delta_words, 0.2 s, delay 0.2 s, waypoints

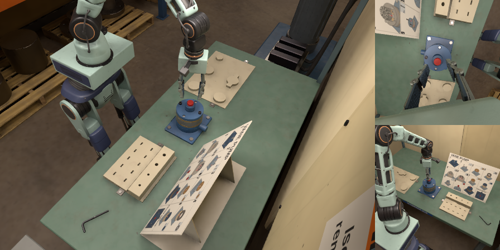R 46 735 744, 1 100 0, -99 1 12, 54. Base. Camera 924, 3 78 62, 100 -4 0

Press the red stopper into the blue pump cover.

R up 65 tipaway 0 open 16 B499500500
